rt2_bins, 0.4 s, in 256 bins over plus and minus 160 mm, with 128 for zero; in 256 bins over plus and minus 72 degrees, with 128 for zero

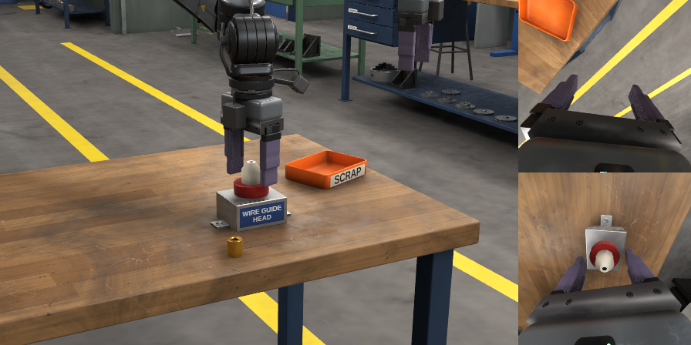R 330 -337 83, 0 0 -100, 93 -36 0, 71. L 453 98 202, 0 0 -100, 0 100 0, 94. Base. Camera 922 -1457 491, -44 85 -31, 89 46 0

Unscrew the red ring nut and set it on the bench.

0 128 128 113 129 128 105 171 128 128 128 128 128 128 0 128 128 128
